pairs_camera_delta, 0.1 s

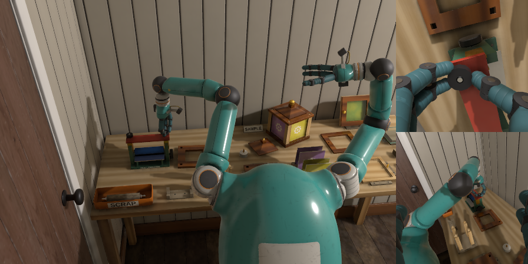R 375 -191 1259, -95 6 29, 24 -43 87, 126, tips 0 -75 146, 12 74 147, -12 74 147. L -144 -3 1624, 3 81 59, -25 57 -78, 19, tips 0 18 145, 12 -18 146, -12 -19 147. Base. Camera 1878, -3 -81 -58

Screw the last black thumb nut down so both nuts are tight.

R: position x=+0 y=+0 z=+0 | L: position x=-2 y=+1 z=+1 rotation rx=+0.7 ry=+22.5 rz=+16.6 grip=-15 thumb thumb_x=+0 thumb_y=-15 thumb_z=-6 index index_x=+0 index_y=+11 index_z=-4 middle middle_x=+0 middle_y=+16 middle_z=-6 | base forward=+0 left=+0 turn_left=+0.0
